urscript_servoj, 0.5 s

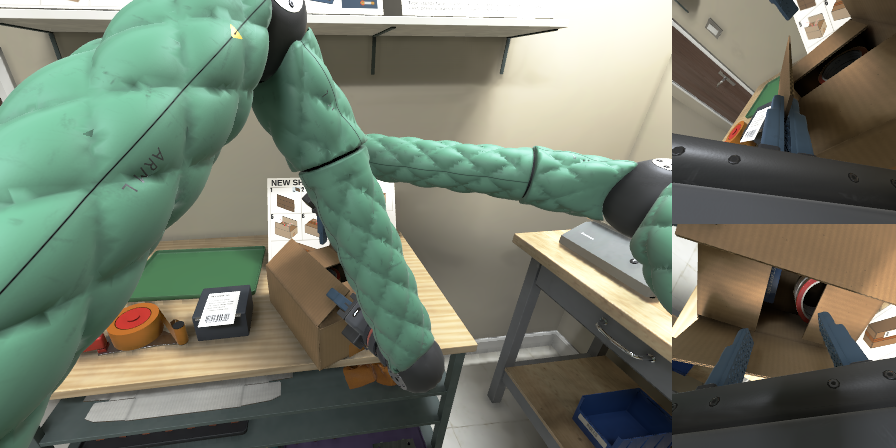R joints 100 26 -91 97 98 -92 96, 781 4 220, 1 0 -100, 44 90 0, 70. L joints 128 -13 -142 122 69 -106 -69, 659 10 162, 79 62 -4, 33 -47 -82, 3. Torso joints 602. Base. Camera 155 -2 573, 90 2 -44, 2 -100 0
servoj([1.7387, 0.4598, -1.5966, 1.6844, 1.7093, -1.6023, 1.6807]) # right
rq_move(93) # right
servoj([2.2330, -0.2337, -2.4806, 2.1283, 1.2007, -1.8528, -1.2100]) # left
rq_move(249) # left
set_torso([0.602])
set_base([0.000, 0.000, 0.0000])

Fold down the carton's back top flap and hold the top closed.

servoj([1.7352, 0.5154, -1.5455, 1.7190, 1.7153, -1.6517, 0.9062]) # right
servoj([2.1807, -0.2380, -2.4867, 2.0959, 1.1845, -1.8976, -1.4666]) # left
rq_move(254) # left
set_base([0.000, 0.000, -0.0003])
